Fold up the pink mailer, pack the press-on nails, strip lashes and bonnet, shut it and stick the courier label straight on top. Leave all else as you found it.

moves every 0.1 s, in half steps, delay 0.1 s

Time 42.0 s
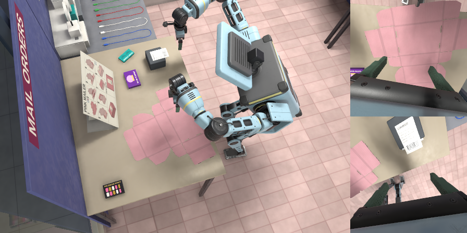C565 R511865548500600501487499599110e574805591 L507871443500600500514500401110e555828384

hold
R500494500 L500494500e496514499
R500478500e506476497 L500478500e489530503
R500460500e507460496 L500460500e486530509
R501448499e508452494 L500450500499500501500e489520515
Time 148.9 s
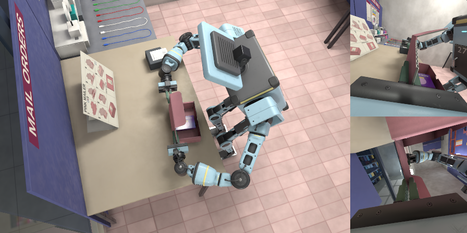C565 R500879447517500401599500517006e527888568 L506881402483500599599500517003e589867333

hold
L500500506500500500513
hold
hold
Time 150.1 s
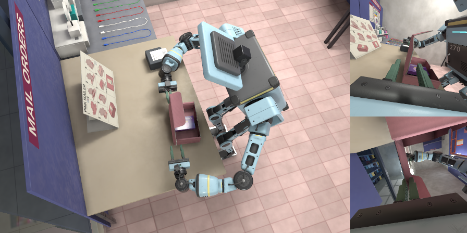C565 R500879447516500401599500516005e527888568 L507881378483500599599500517048e591864331

L436492528500494500500
L462496561500504500500
L507496554500508500500
L538498541500508500500
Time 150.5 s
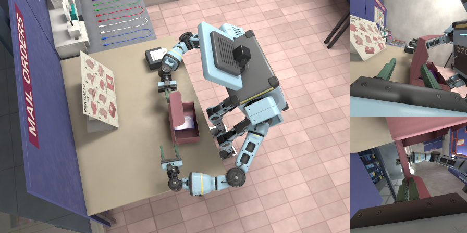C565 R498879448515500401599500515005e528888569 L497879382482500598598500518066e583865335

L551500531500504500500
L547500520
L540500524e538492483
Re496492507 L535500530e532492486
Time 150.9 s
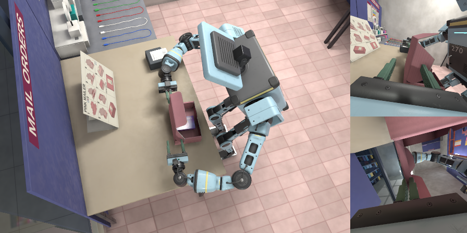C565 R500879447518500402598500518006e527888568 L507879388485501599599500515065e589865332

L525500535e521496492
L515502536
L503500541
L490500543500500500485
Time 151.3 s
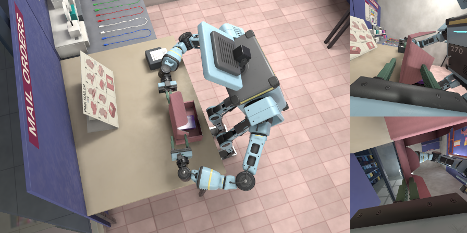C565 R500879447518500402598500518006e526888568 L511879396485500599599500515065e594864330

L484500543
L482500540500500500469
L480500536
L481500529500500500463
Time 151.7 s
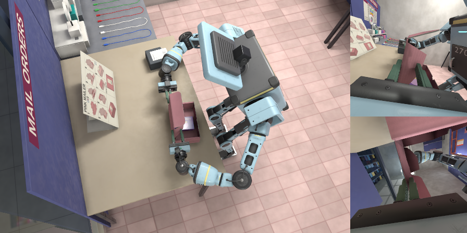C565 R499879447516500401599500516005e527887569 L508879404485501599599500515030e590866332

L485500516
L489500506
L493500502
hold
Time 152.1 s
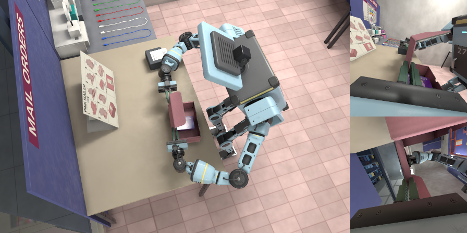C565 R499879447516500401599500516005e527887569 L505879407486501599599500514007e587867333

hold
hold
R504500496500502500521 L501500501500498500520
R506500497500502500536 L507500498500498500535
R506500511 L512500484
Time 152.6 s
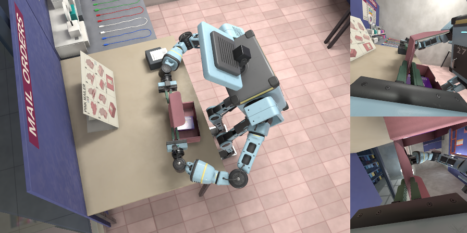C565 R500879447516500401599500516018e527887569 L505879407486501599599500514018e586867334

R504500534500502500522 L514500464500498500520e519488488
R498500558 L514500442e521484487
R493500572 L513500427e522486488
R489502580 L511500420e518490489
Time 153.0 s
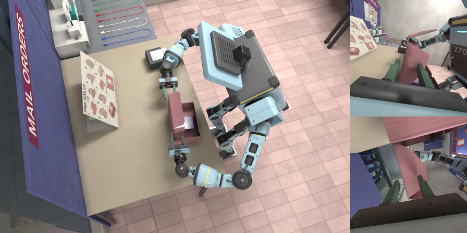C565 R500879456514500401599500514047e531886574 L508879398485501599599500515045e590865331

R484498576500498506500 L507506422497500500485e512490492
R472488539497488533500 L487540458476498505500e493492499
R460476496494480560505 L463576501454494511477e473490505
R459474470493476572500 L450596522444494513500
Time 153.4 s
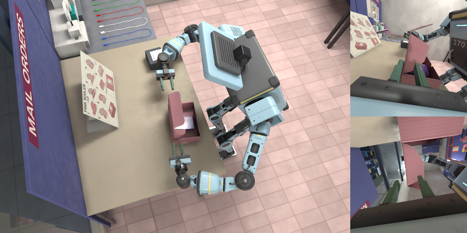C565 R495878467520501402597516520048e535883581 L508885386483512598599505516023e593863330

R466472466493476575500 L450596519442492515484
R476474461493476575500 L456596524441492516500
R483474460493476575504 L461586532444492513500
R489476457493474575500 L479554552465494508500
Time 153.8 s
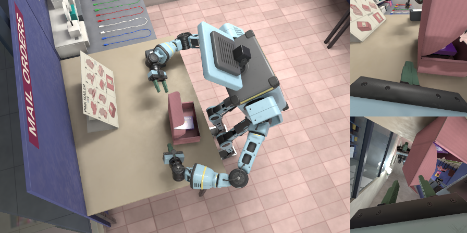C565 R488872459534511407568565533056e523885566 L497906391476549584596522515000e586862332

R494476454493476575500 L496518562
R500476448491476577500e457470446 L506502544497500500500
R504476446493476575505
R508478447495472572500
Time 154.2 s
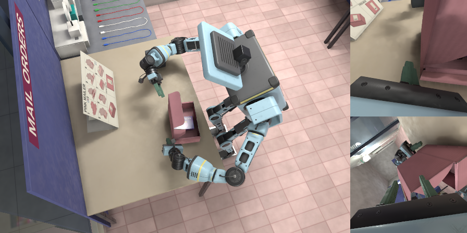C565 R487867449541527413515592536061e513880553 L496910401473557578596526514000e582861334

R512478446498470572500 L500500500
R514478444501468572500
R518478443504466572504
R521480443505464571500
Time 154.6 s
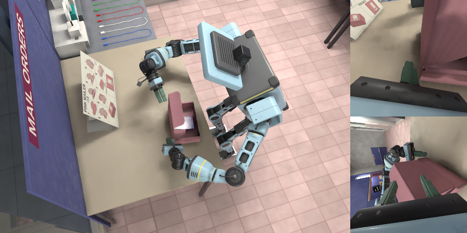C565 R490862437540549422458585532065e505872540 L496910401473557578596526514000e582861334

R521480440505464571500
R521478440505466571500
R521476440504466572505
R521476440504464572500
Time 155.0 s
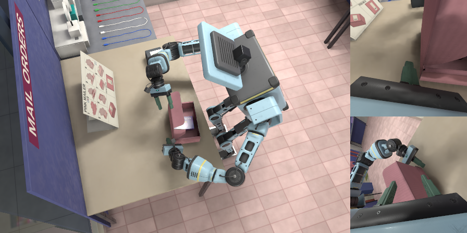C565 R494858424527570434414549516070e499860525 L496910401473557578596526514000e582861334

R522476438505464571500e494434442
R520474437505466571500
R518474443504468566500
R512484464501480540500
